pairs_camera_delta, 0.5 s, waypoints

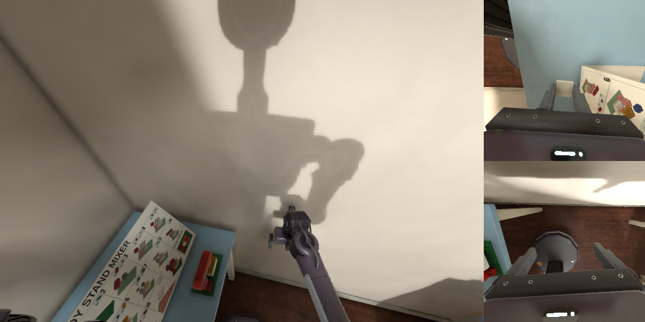R 177 351 689, 0 74 68, 99 7 -8, 110. L -263 565 497, 0 74 68, -96 -18 20, 31. Base. Camera 872, 0 -74 -68

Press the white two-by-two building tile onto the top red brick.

R: position x=+0 y=+0 z=+0 rotation rx=+0.1 ry=+0.0 rz=+0.1 | L: position x=+82 y=-145 z=+86 rotation rx=+0.0 ry=-3.6 rz=-3.1 grip=-12 | base forward=+0 left=+0 turn_left=+0.0
